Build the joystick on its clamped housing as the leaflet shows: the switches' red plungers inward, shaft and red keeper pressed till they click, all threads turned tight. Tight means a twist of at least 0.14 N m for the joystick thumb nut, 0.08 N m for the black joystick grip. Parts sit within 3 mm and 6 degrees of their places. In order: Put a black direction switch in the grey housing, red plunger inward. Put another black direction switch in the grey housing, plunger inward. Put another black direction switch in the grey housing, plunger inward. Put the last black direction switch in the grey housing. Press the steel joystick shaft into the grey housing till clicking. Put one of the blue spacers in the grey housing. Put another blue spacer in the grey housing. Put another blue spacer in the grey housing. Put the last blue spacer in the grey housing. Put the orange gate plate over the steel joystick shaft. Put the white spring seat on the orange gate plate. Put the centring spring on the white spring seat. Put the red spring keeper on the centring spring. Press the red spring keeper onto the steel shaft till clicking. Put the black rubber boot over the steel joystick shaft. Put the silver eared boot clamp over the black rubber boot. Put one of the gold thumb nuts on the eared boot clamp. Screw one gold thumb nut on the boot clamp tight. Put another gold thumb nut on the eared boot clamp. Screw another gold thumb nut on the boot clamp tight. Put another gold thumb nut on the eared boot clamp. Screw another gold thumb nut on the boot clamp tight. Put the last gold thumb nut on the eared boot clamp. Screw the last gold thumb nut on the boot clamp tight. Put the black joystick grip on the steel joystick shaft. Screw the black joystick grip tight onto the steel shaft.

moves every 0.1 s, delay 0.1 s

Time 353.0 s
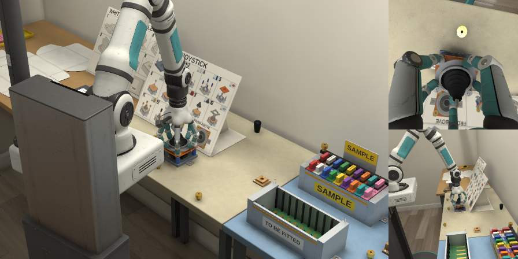C531 R486790713500600499503501600089t500447646i540486646m531542646r469542646l460486647e466637671

hold
Rt500508499i483506495m490487497r509487497l517507494
Rt500501500i498502499m496496500r503496500l502502499
Rt500492500i514496500m504506500r496506500l485496500
Rt500490500i521494500m507510500r493510500l479494500
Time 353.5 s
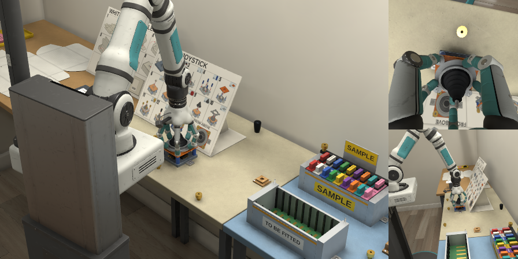C531 R486790713500600499503501600089t500446646i540486647m531542647r469542647l460486647e466637671

Rt500490500i521494500m508512500r492512500l479494500
Rt500495500i512496500m505507500r495507500l489497500
Rt500499500i504499500r498502500
hold
